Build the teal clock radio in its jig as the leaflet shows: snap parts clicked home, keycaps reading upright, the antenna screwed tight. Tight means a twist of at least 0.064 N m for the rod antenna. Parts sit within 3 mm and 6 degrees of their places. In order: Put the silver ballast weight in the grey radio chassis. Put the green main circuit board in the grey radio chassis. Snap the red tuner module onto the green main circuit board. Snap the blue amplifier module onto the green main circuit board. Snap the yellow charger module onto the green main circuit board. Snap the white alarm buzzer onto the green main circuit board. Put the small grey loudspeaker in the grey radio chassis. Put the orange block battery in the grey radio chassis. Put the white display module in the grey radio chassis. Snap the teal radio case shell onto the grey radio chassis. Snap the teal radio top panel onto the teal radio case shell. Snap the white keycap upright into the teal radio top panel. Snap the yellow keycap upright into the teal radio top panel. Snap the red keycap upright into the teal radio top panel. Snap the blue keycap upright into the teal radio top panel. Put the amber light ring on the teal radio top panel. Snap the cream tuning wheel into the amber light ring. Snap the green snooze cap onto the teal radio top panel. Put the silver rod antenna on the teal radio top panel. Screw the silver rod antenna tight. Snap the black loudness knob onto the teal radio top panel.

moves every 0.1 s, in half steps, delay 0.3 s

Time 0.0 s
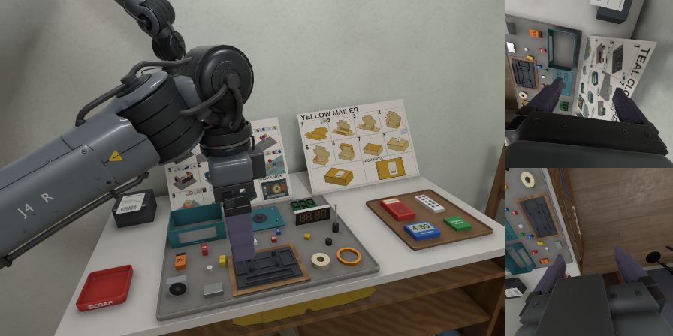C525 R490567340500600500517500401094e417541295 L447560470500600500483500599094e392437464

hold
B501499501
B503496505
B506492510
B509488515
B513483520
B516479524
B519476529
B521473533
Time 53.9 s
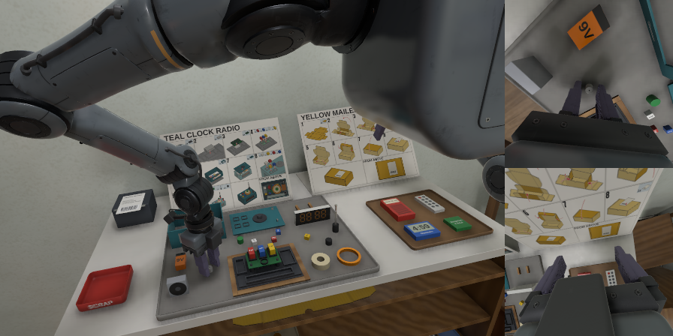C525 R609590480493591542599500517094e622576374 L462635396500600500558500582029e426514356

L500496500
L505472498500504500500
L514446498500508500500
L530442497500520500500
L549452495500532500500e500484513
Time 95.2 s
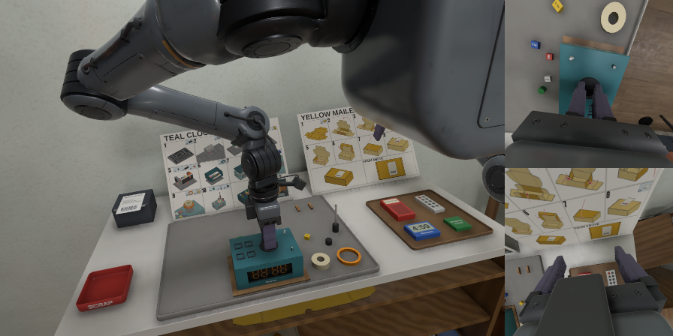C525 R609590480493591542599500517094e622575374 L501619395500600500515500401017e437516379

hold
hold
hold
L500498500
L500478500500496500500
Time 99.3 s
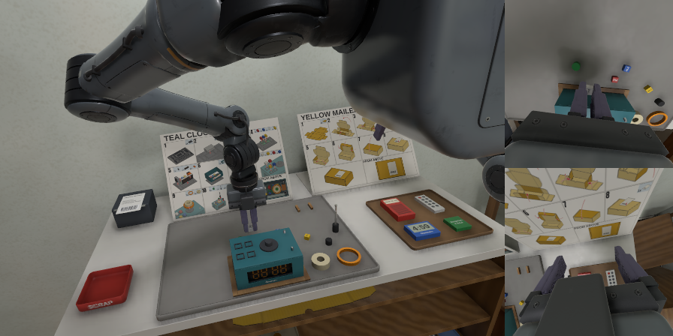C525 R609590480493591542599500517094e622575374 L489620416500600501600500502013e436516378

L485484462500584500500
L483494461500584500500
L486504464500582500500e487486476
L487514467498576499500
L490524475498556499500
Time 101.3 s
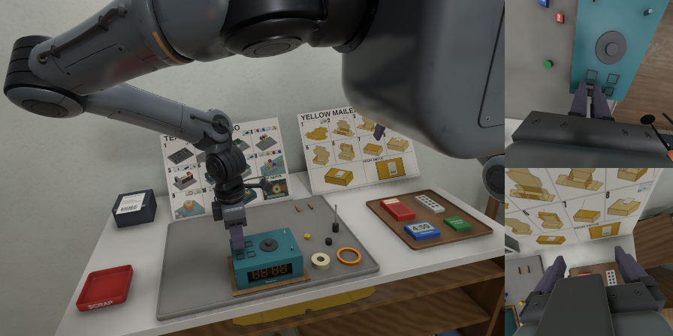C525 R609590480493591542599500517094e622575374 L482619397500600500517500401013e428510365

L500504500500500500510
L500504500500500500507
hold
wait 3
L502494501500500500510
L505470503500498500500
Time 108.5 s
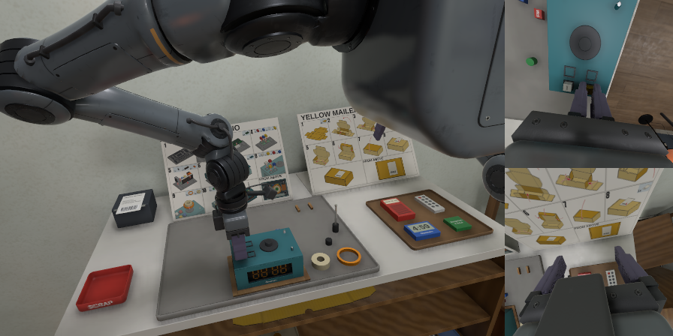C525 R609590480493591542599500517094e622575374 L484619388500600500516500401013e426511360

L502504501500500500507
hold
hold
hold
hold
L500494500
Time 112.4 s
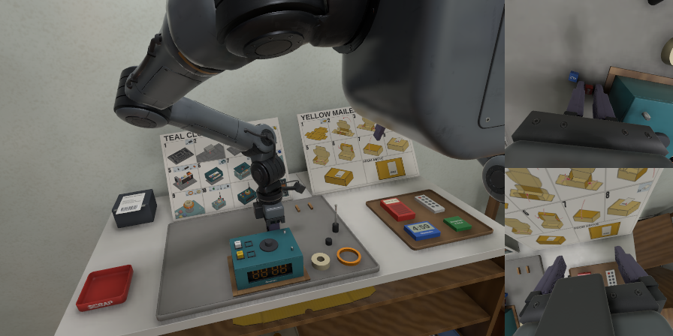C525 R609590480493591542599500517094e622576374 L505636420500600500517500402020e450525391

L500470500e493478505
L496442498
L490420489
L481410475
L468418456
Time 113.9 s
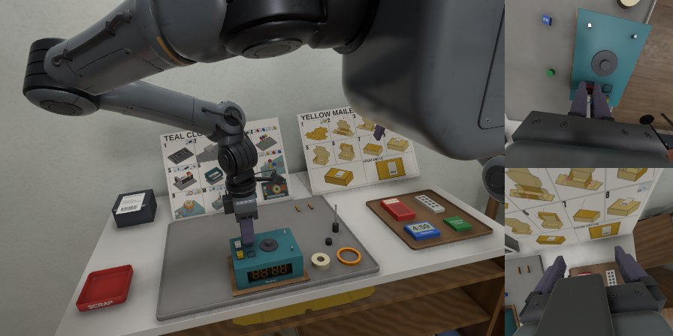C525 R609590480493591542599500517094e622576374 L488616398500600500516500401013e430511370

L500508500
L500510500
L500512500
L499512502
L501510503
L502510501
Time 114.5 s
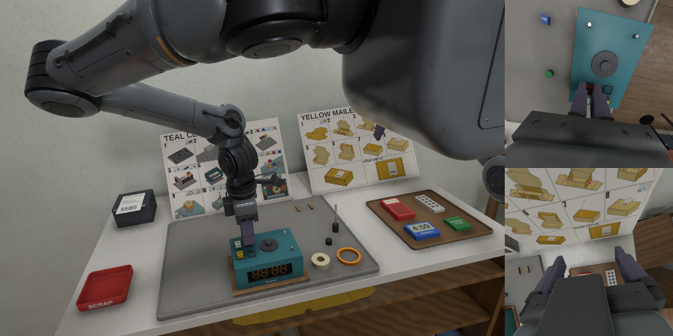C525 R609590480493591542599500517094e622576374 L488618398500600500517500401013e430511370

hold
hold
L502506501
L502504501501500498510
L502504501501500498507
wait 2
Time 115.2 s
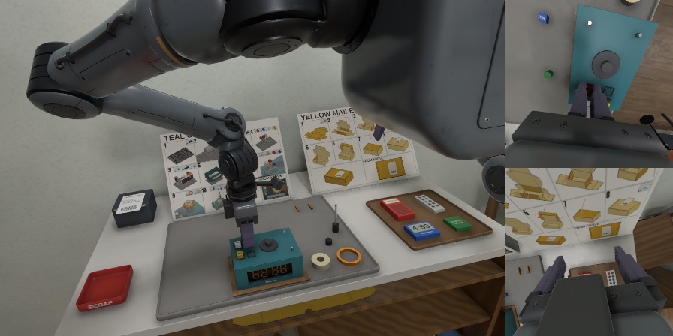C525 R609590480493591542599500517094e622576374 L488619398499600500516500401013e431512371

hold
hold
L500496500
L501474503500496500500
L505454509500486500500
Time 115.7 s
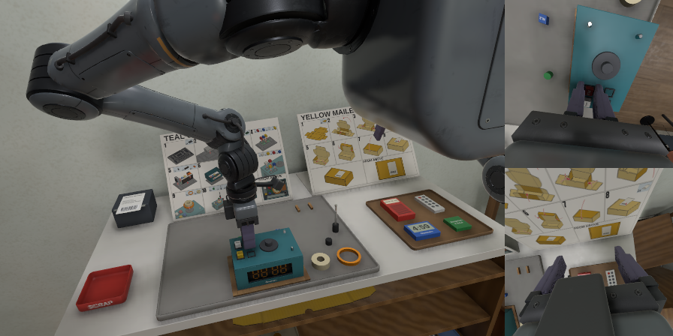C525 R609590480493591542599500517094e622576374 L489620398500600500516500401020e431513370

L517450526500464500500
L528460542500442500500e521486543
L536484550498430499500
L535508552497426501500
L536526550499424502500
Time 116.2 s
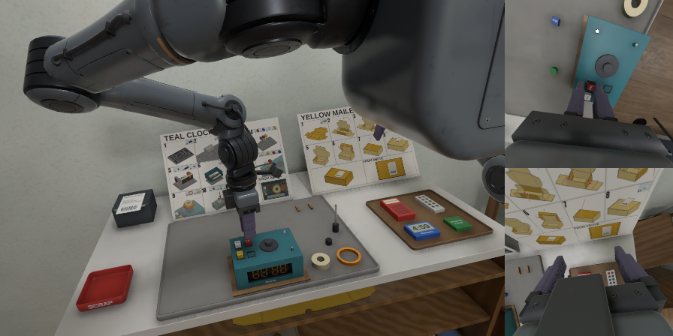C525 R609590480493591542599500517094e622576374 L490612401500600500530500404020e430510371

L537534553500424500500
L535544552500424500500
L535552552502424501510
L534558549502428501500
L530558543500438500500
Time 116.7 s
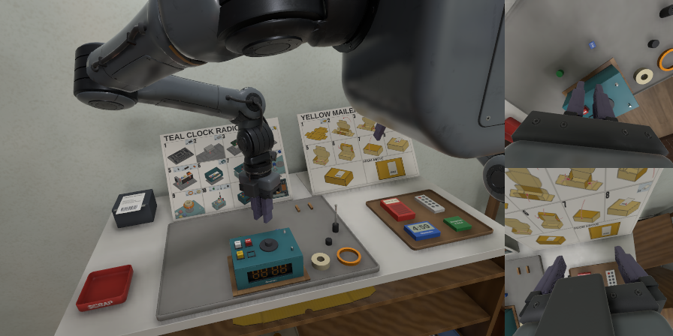C525 R609590480493591542599500517094e622575374 L500614415500600499584499446020e440514385

L521550530503456499500
L512538517503474499500
L504522506500488500500
L501506503
hold
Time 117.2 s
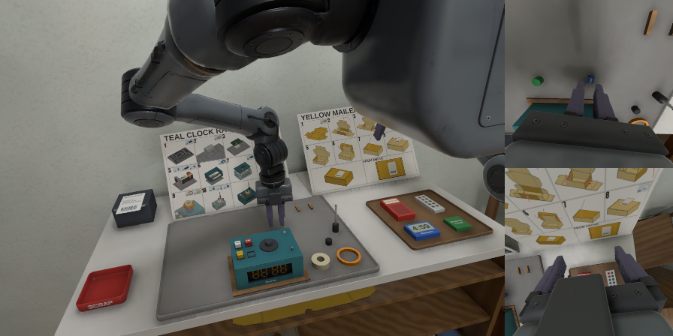C525 R609590480493591542599500517094e622575374 L508629427500600500600500504027e452526392

hold
hold
hold
L500512500
L500522500
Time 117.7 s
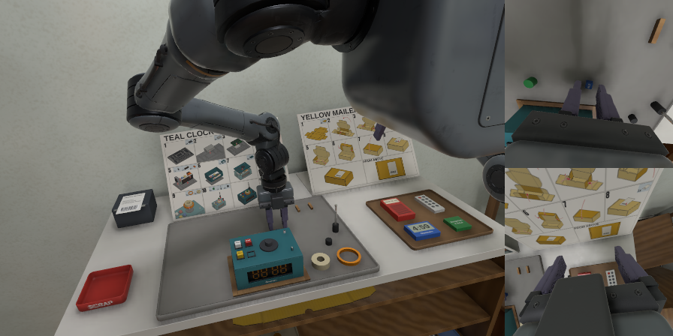C525 R609590480493591542599500517094e622575374 L508632428500600500600500509030e454528393

L501522498
L498516499502500501470
hold
hold
L500500500
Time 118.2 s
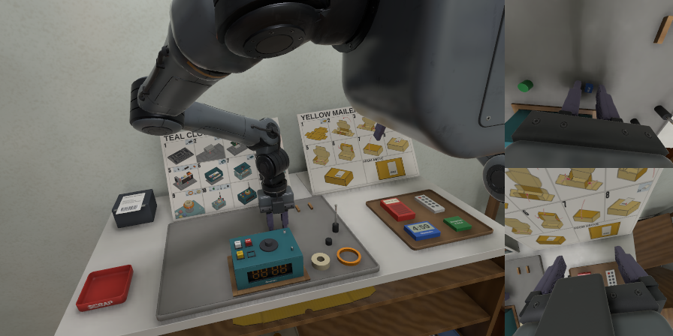C525 R609590480493591542599500517094e622575374 L508635428500600500600500509030e455529392

hold
hold
L501496498
L499476497500504500500e493482505
L496450494500508500500
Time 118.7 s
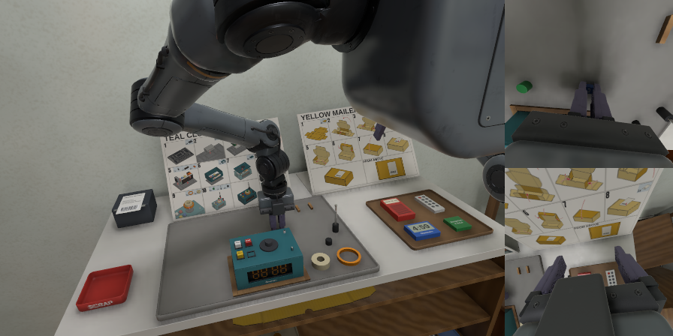C525 R609590480493591542599500517094e622575374 L508636428500600500600500509013e455530392

L489430481500522500500
L482424463498540499500
L477434451497554501500
L473450445499562502500
L473464441500564500500
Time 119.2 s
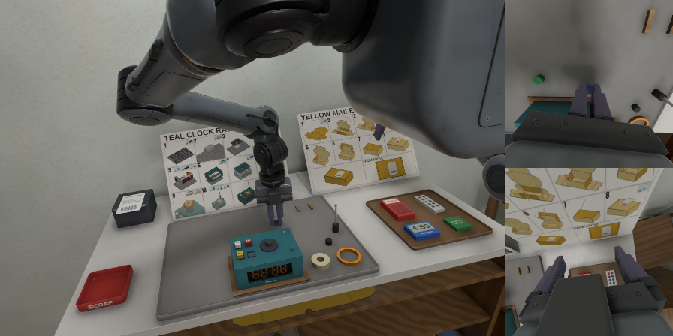C525 R609590480493591542599500517094e622575374 L507624425500600501600500496013e451524392

L471474440498564499500
L472484442498564499500
L472490442500564500500
L473494441500564500500
L473500441500564500500e474482461
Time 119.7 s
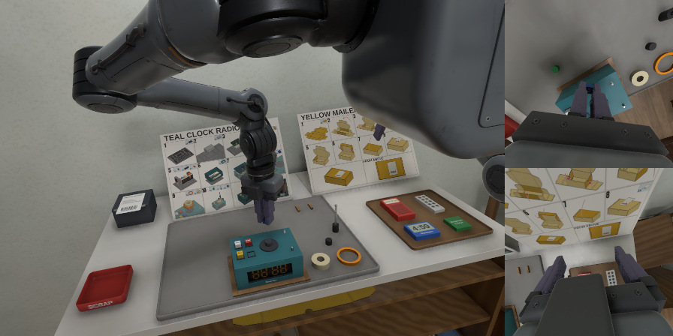C525 R609590480493591542599500517094e622575374 L500613409500600500581500441013e439514383

L475506446500560500500e475488459
L475512450498556499500e477496456
L481520460498542499500
L488522474500528500500
L494514488
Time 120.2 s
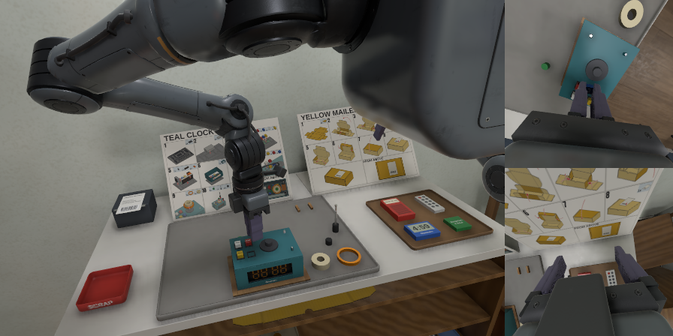C525 R609590480493591542599500517094e622575374 L492613394500600500534500406013e431511371

L497504496500504500500
hold
hold
L500502500
L500506500
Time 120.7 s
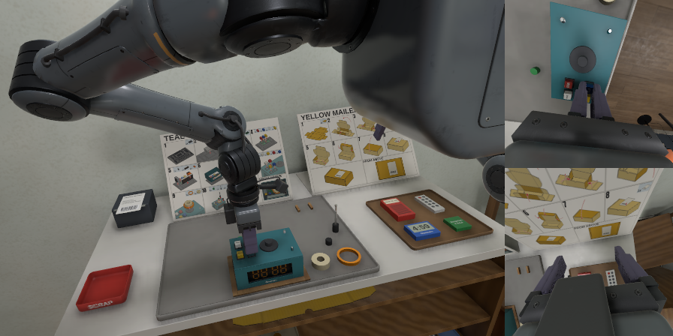C525 R609590480493591542599500517094e622575374 L490616389500600500516500401013e428511366

L501510498500502500500
L500510500
L500510500
L500510500
L503512499
L503512499500500500500
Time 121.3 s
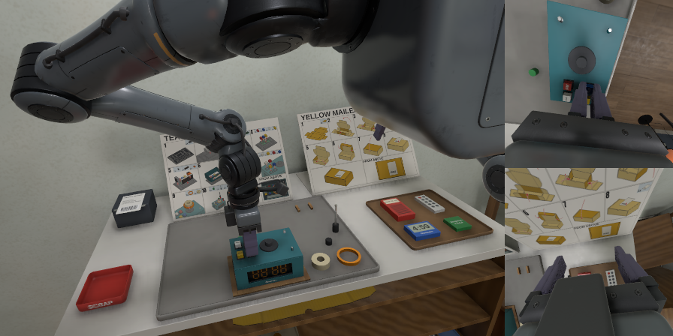C525 R609590480493591542599500517094e622575374 L490618389500600500516500401013e429512366

hold
hold
L503508499
L503504499500500500510
L503504499500500500507
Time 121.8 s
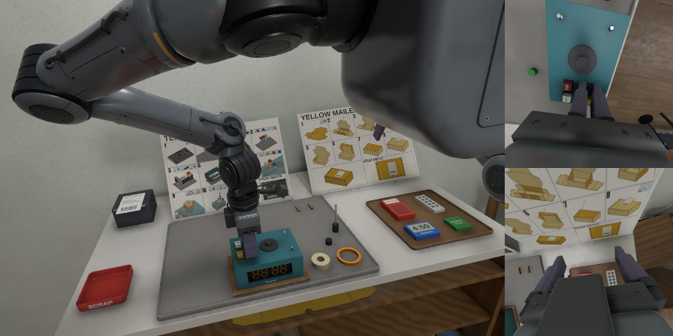C525 R609590480493591542599500517094e622575374 L490619389500600500515500401013e429513366

hold
hold
L502498501
L504476502500498500500
L514454502500496500540
L543452507500490500540
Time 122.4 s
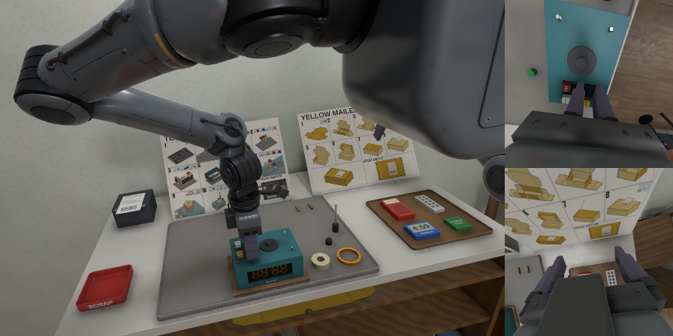C525 R609590480493591542599500517094e622575374 L490619388500600500515500401020e429513366

L574466511500482500540
L591488513500478500540e563520596
L595504514500476500540
L595516514500476500531e588526595
L596524513500476500500e595524588
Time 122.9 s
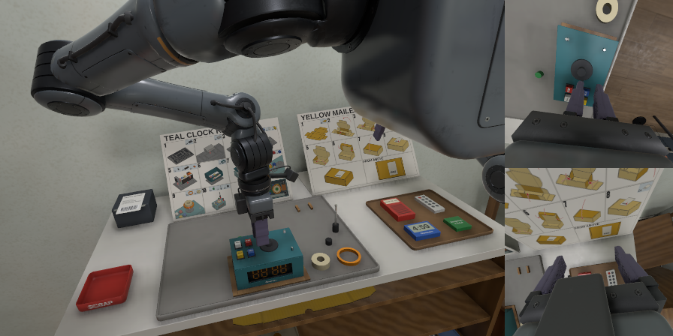C525 R609590480493591542599500517094e622575374 L499610390500600500523500403028e433512375

L591530513500476500500e595528570
L590536512500478500500
L588540511500478500500
L585544512500478500500
L576548512501482498500
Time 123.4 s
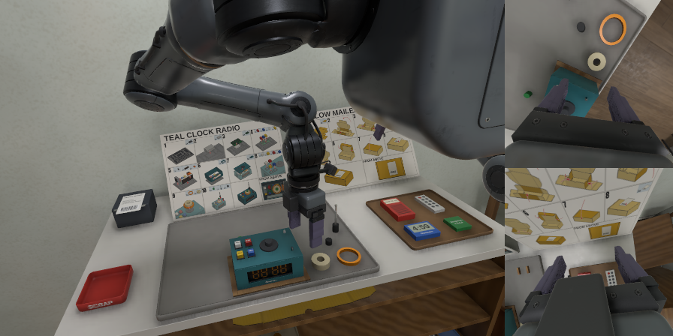C525 R609590480493591542599500517094e622575374 L525615394500600500545500410074e457520399

L568550510501484498500
L546544506500488500500
L525536503500494500500
L508520502
L502506501
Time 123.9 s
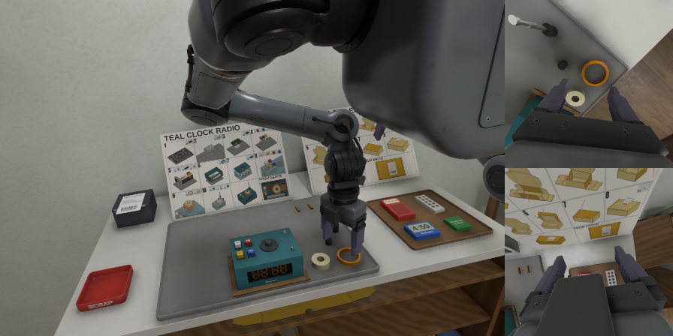C525 R609590480493591542599500517094e622575374 L547627397500600500561500420074e479532405

hold
hold
L500512500
L501524498
L501522498
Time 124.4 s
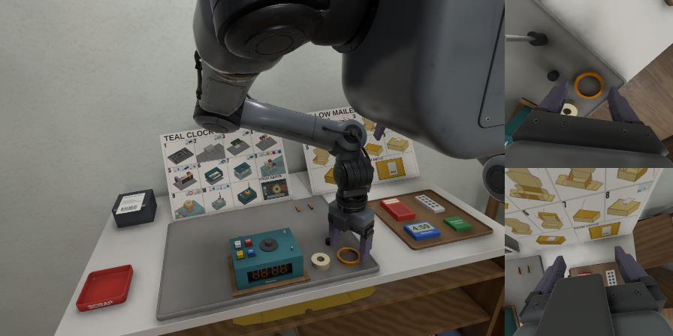C525 R609590480493591542599500517094e622575374 L550632398500600500563500422074e483535405

L500514500
L499508502
hold
hold
L500500500500500500460
